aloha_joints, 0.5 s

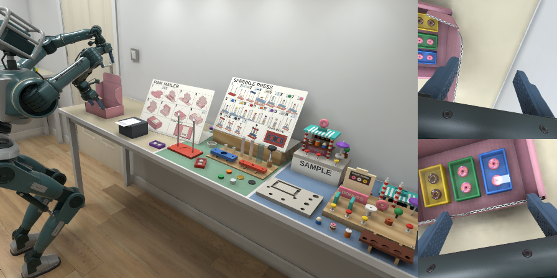R joints 124 4 -118 109 -97 58 -80, 442 41 75, 51 7 -86, 13 -99 0, 102. L joints 126 19 -106 55 -72 94 -47, 596 170 305, 30 4 -95, 94 15 31, 74. Torso joints 258. Base. Camera -308 -1607 600, 68 62 -39, 69 -72 7
[2.205, 0.336, -1.852, 0.965, -1.259, 1.636, -0.827, 0.67, 2.171, 0.075, -2.065, 1.909, -1.694, 1.017, -1.403, 0.92, 0.258, 0.000, 0.000, 0.000]

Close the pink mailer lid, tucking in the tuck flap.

[2.198, 0.330, -1.854, 0.946, -1.263, 1.632, -0.840, 0.67, 2.147, 0.071, -2.078, 1.897, -1.691, 1.002, -1.421, 0.93, 0.257, 0.000, 0.000, 0.000]
